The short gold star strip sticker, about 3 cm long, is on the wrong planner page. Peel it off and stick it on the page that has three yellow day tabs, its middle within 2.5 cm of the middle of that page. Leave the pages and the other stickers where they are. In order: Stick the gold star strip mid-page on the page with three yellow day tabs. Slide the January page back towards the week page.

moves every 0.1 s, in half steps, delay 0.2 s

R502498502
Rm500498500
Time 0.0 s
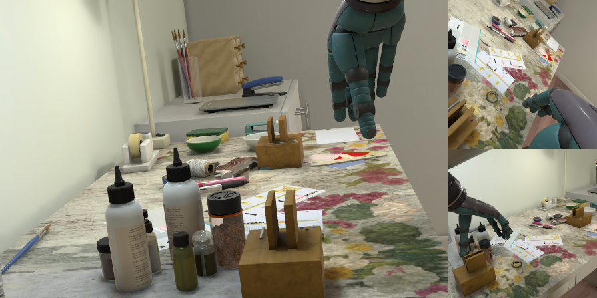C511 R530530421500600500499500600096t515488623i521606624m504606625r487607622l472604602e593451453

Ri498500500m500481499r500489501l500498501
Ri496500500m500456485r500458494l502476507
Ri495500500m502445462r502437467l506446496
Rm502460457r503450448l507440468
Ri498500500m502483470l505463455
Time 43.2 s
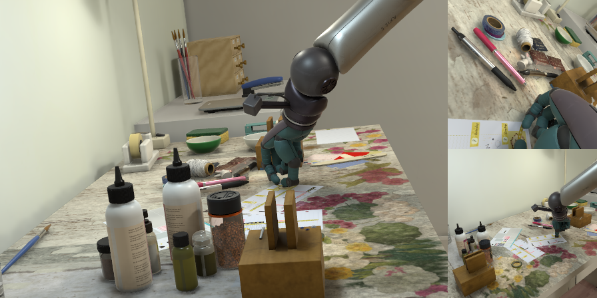C511 R516576531500600500458500591007t517531606i518563608m507544575r490540566l479539559e602471506

hold
hold
R504498496
R505498492
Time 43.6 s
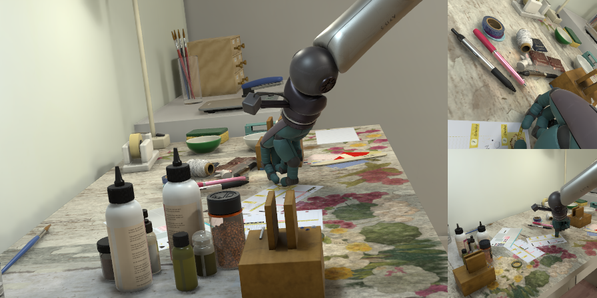C511 R516575531500600500458500591007t517531606i518562608m507544575r490540566l479539559e602471506

R505504490
R504510494
R502510500
R498504506
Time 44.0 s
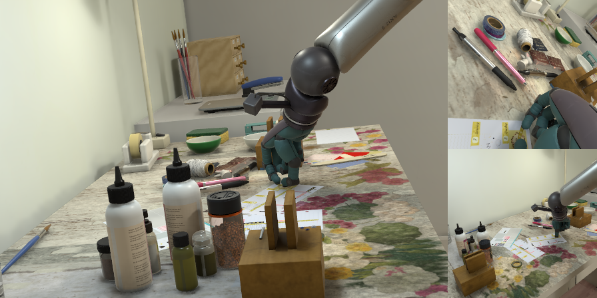C511 R517576530500600500458500591006t517532606i518562608m507544575r490540566l479539559e602471506

R498502506
R498500506
Ri499502501
hold
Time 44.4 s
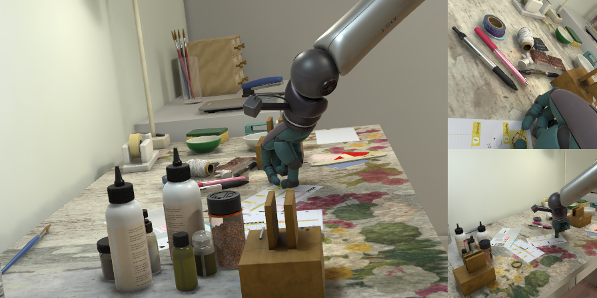C511 R516576531500600500458500591006t517532606i518561607m507544575r490540566l479539559e602471506

R502500502
Ri500502501
hold
hold
R502498502i499502501
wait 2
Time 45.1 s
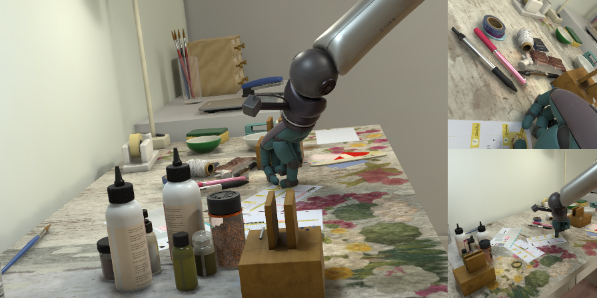C511 R516576531500600500458500591006t517532607i518562608m507544575r490540566l479539559e602472506

R502496502
R500496504t501501499
R497496510
R493498517
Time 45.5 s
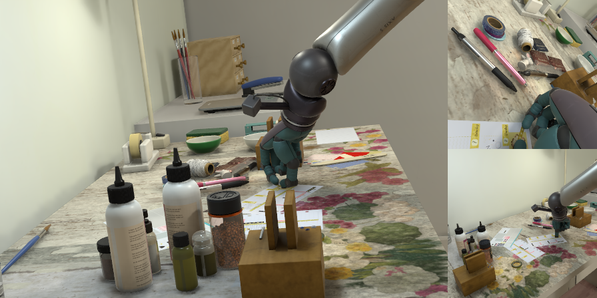C511 R516576531500600500458500591007t517531607i518563608m507544575r490540566l479539559e602472506

R493498517t500502499i500499499
R493498515
hold
hold
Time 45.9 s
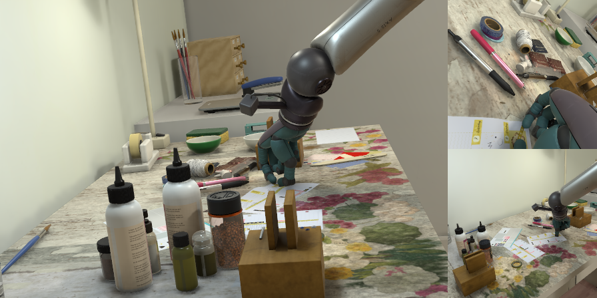C511 R515576533500600500458500591007t518532606i518563608m507544575r490540566l479539559e602473507

hold
hold
R502496498
hold
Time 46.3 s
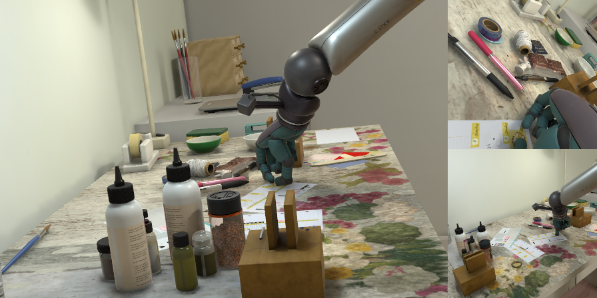C511 R514576535500600500458500591006t518533606i518563608m507544575r490540566l479539559e602474507

Rt499500500
hold
hold
Rt500499500
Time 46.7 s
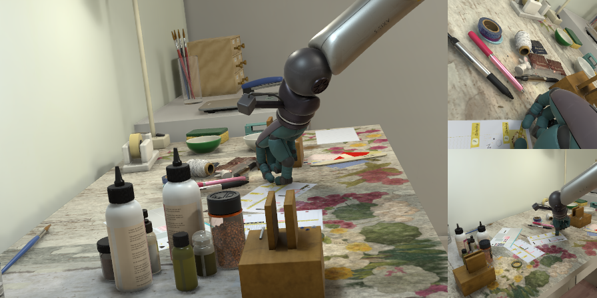C511 R514576534500600500458500591006t518533606i518563608m507544575r490540566l479539559e602474507

hold
Rt500499501
hold
hold
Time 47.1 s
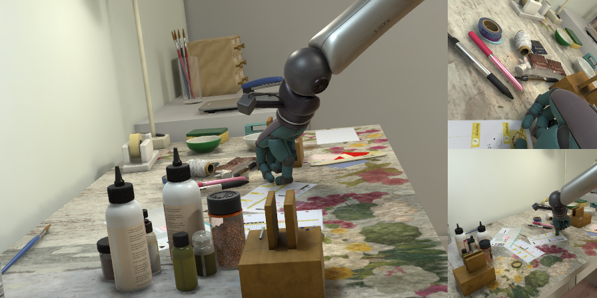C511 R514576534500600500458500591006t517532606i518563608m507544575r490540566l479539559e602474507

hold
hold
R502498500
R500498502
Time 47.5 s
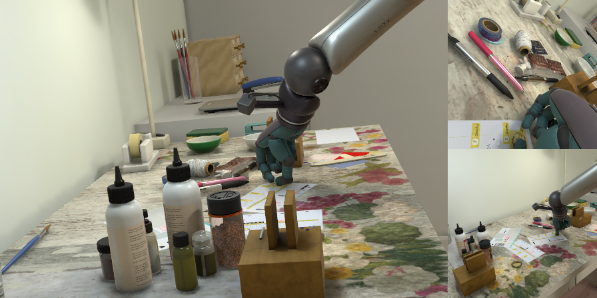C511 R514576534500600500458500591006t517532607i518563608m507544575r490540566l479539559e602474507

R500498504
R500498504
R500498502
Rt501500499
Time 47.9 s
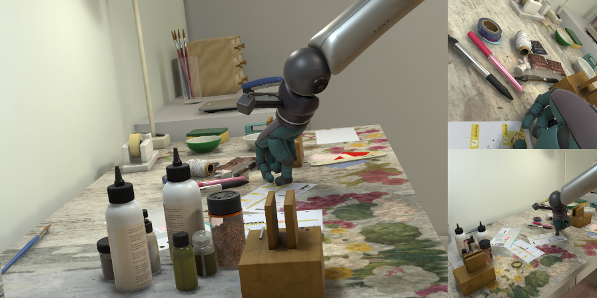C511 R514576535500600500458500591007t517532607i518563608m507544575r490540566l479539559e602474507

hold
hold
hold
hold
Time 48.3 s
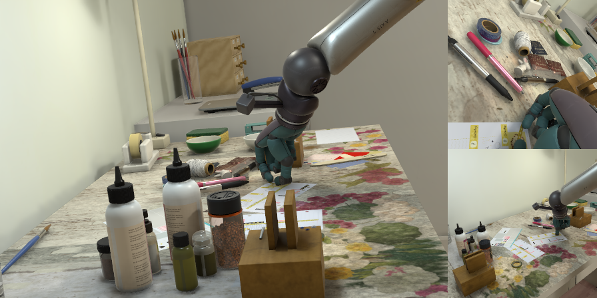C511 R514576535500600500458500591007t518531606i518563608m507544575r490540566l479539559e602474507

R502500500
Rt500501500
R500500500
R500500502t499501500
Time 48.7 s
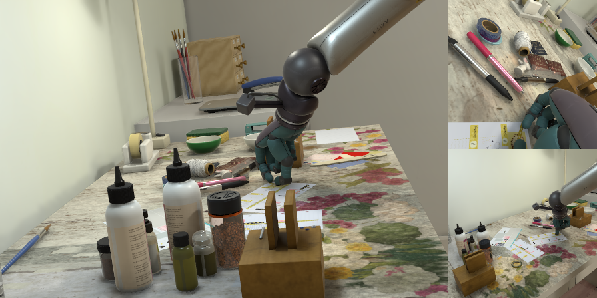C511 R514576535500600500458500591007t518531606i518563608m507544575r490540566l479539559e602474507

R498500504
Rt499502499
R498498502t500502499
hold
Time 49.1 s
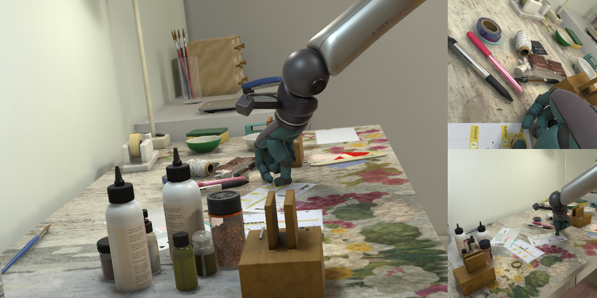C511 R514576536500600500458500591008t517531607i518563608m507544575r490540566l479539559e602475507

hold
hold
hold
R502500498498500500500
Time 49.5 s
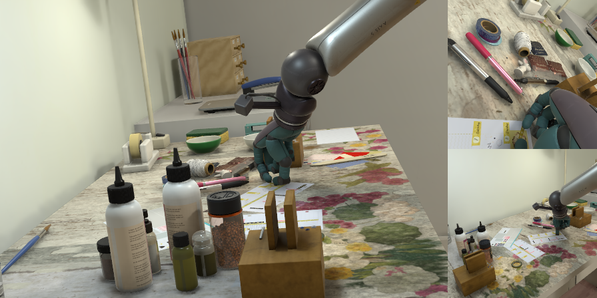C511 R513576536500600500458500591006t517532606i518563607m507544575r490540566l479539559e601475507

R502502500496500498500
Rt501500500
Ri500499501
hold
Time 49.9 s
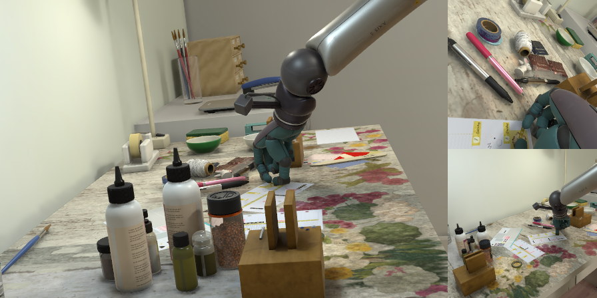C511 R513576536500600499458501591006t517532606i518562607m507544575r490540566l479539559e602475508

hold
hold
Rt500503499i500498500m500500499
R502502498t500505498i500497499m500500497r500500498l500500498
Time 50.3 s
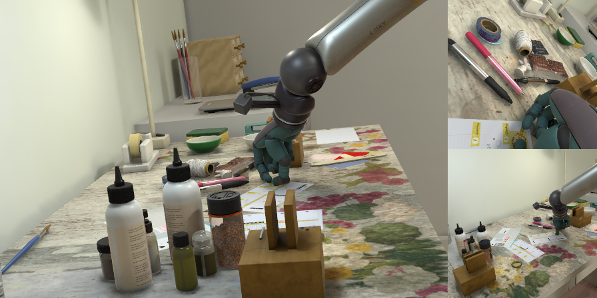C511 R513576536501600498458502591006t518532606i518561607m507544575r490540566l479539559e602476508

Rr500500497
Rm500500497l500500497
Rm500500497r500500497
R502500500i500498500m500500497l500500498
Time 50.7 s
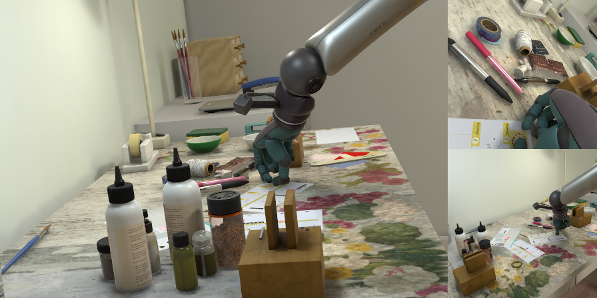C511 R513576536501600498458502591004t517533606i518560606m507544572r490540564l479539558e602476508

Rm500500497r500501498l500501498
Ri500498500m500500497
Rt500503499r499501498l500501498
hold
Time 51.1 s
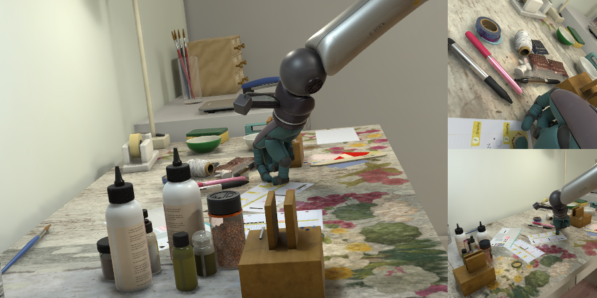C511 R513576537501600498458502591002t517534605i518559606m507544568r491540561l479540555e602476508

Rt500502500i500500501r500501499
Rt500501500m500500501r500501501l501500501
R502498498m500500502r500500502l501499502
R502496496m500500503r500499503l500499503
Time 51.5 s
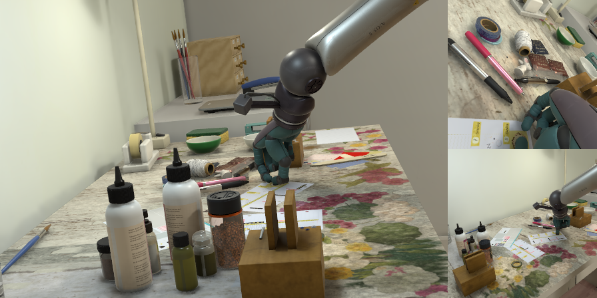C511 R513576537501600498458502591002t517535606i518558606m507544566r490541559l478541553e602476508

R502494496m499500503
Rm499500503r500500502l500500502
Rt500501500
R502496498m500500502r500500502
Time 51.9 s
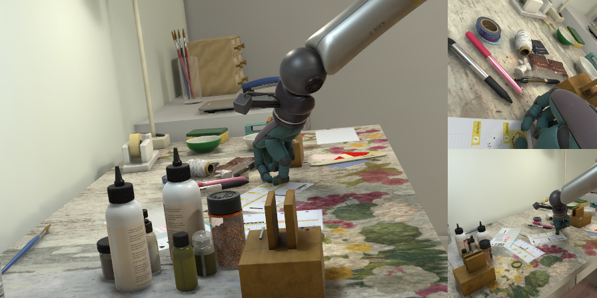C511 R513576536501600498458502591002t517534606i518559607m506544570r490540562l478540556e602476508

Rt500499500i499502500m500500502r500500502l500500502
Rm500500502r500500502
Rt501498500m500500502
hold
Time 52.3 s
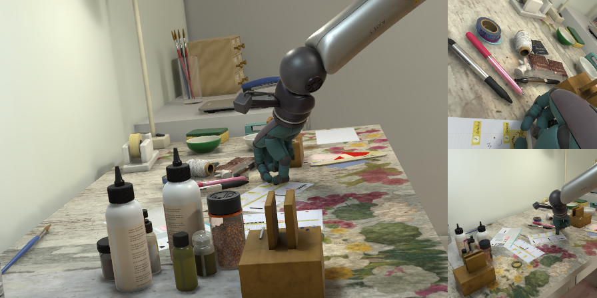C511 R513576536501600498458502591003t517534606i518560607m506543572r490541565l478540558e602476508

Rl501499501
hold
R502498498500496500500t500501500
R500498498498486498500
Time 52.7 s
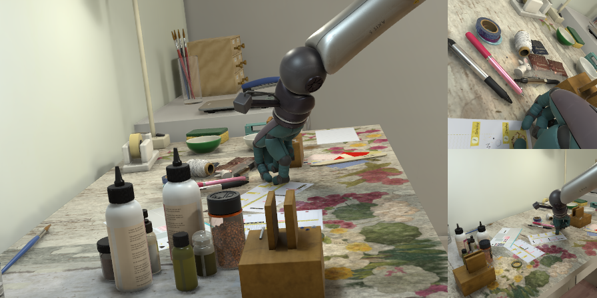C511 R513576536501600498458502591005t518532607i518561608m506543574r490541566l479539560e602476508

R498498498496472498500
R498500498494464496500
R498500498494458496500t499501499
R498500496494458496500
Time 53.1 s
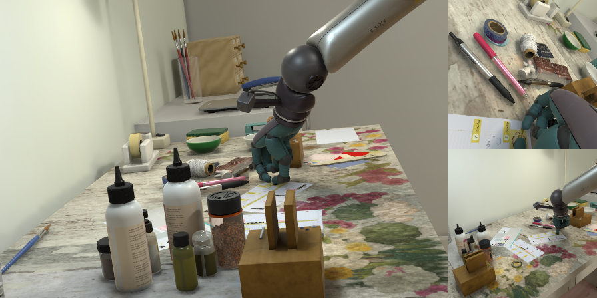C511 R513576536502600497450504587004t518533607i518561608m506543574r490541566l479539560e603476509

R498500496494460496500
R500502496496472498500i500500501
R500504498498484498500
Rt500501500
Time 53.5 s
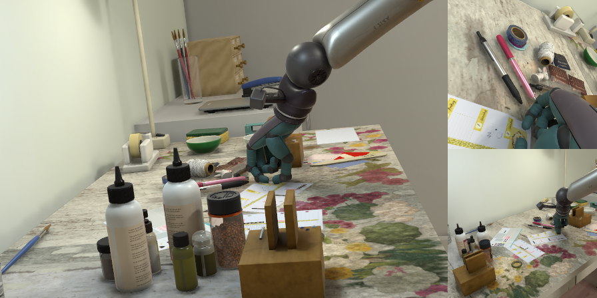C511 R512576536505600494432508573004t517533606i518561607m506543574r490541566l479539560e607477514

Ri500500501
hold
hold
hold
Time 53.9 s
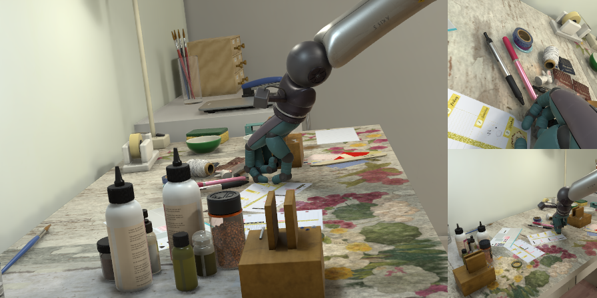C511 R512576536506600494429508570004t518533606i518560607m506543574r490541566l479539560e608478516

Rt499501500
R502504498
R500504500t500503499i500498500l500500499
Rt501506497i501496498m500500497r500500497l500500497
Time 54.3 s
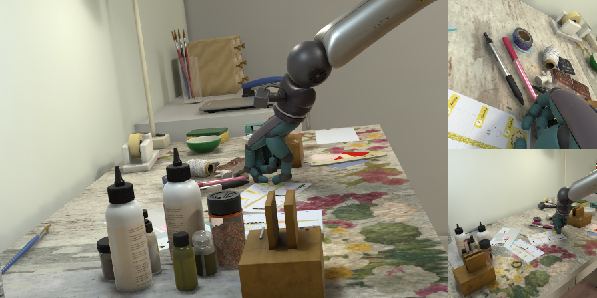C511 R512576536506600494429508570004t518533607i518560607m506543574r490541566l479539560e608478516

Rt501507497i501495498l501500497
Rm500500497r500500497
Rt500501500i500500501m500500497r500500497l501501497
Ri500500501m500500497
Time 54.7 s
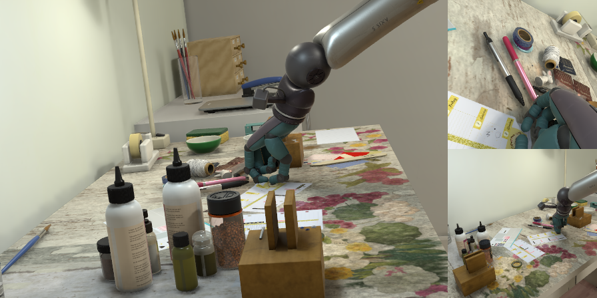C511 R512576536506600494429509570000t518537605i519556605m506543571r490541563l479539557e608479516

Rt500501500i500499501m500500497r500500497
Rt500502499m500500497r500501498l500501498
Rt500501500m500501498
Ri500500501m500501500l500501500
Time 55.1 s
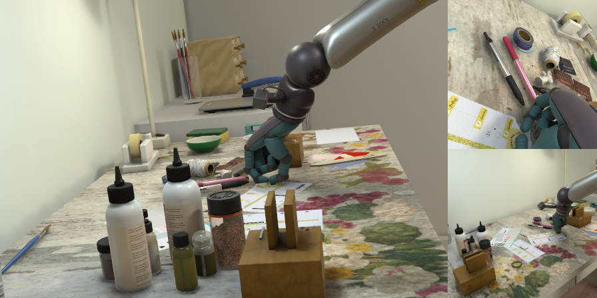C511 R512576536506600494429509569000t518537605i519556606m506543567r490541560l479540554e608479516

R502502498t499500500i499501501m500500502r499500501l500500501
R502502500m500500503r499500502l500499502
R500502500t500502499i500499500
R500502502t500503499i500498500m500500499r500500499l500500499
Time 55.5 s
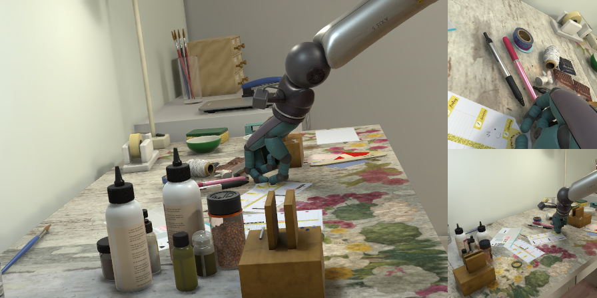C511 R512576536506600494429509569000t518537606i519555606m506544567r490541560l479541554e608479516

Rm500500497r500501498
Rr500501497l500501498
Rm500501498
Ri500500501
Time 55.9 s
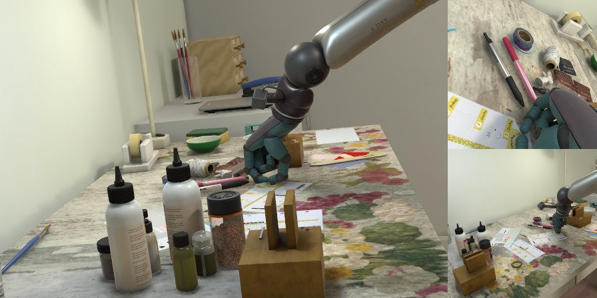C511 R511576536506600494428509569000t518537606i519554606m506544566r490542559l478540554e608479516

Rt500502499m500500501r500500501
Ri500501501l501500501
Rt500502500m500499503r500499502l501499502
Rt500501500m500500503r500499502l501499502
Ri499502501m500500503r500499503l500499502
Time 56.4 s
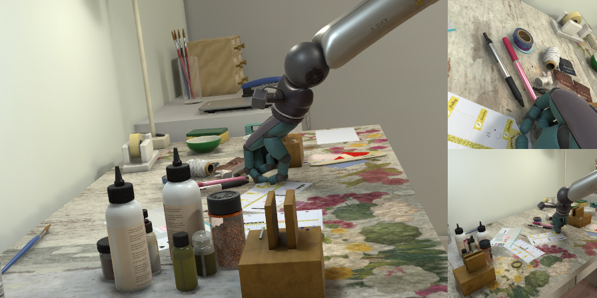C511 R511576537506600494428509569000t518537606i519554606m506544566r490542559l478541553e608479516

R504498500i499502502m500500503l500500502
R504496498m500500503r500500503l500500502
R504494500i500501501
Rr500500501
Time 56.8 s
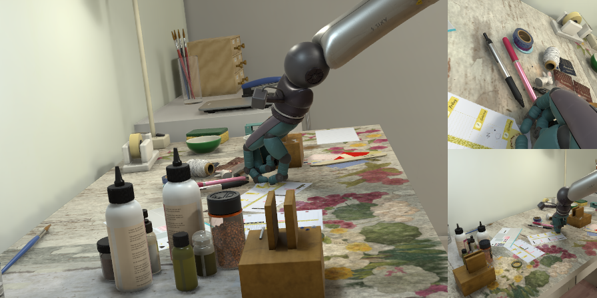C511 R511576537506600494428509569000t518537606i519555606m506544570r490541562l478540556e608479516

Rt500499500i500502501m500500501r500500501l501500501
R502496498t500497500i499504500m500500502r500500502
Rt500496500i499505500m500500502l500500502
Rm500500502
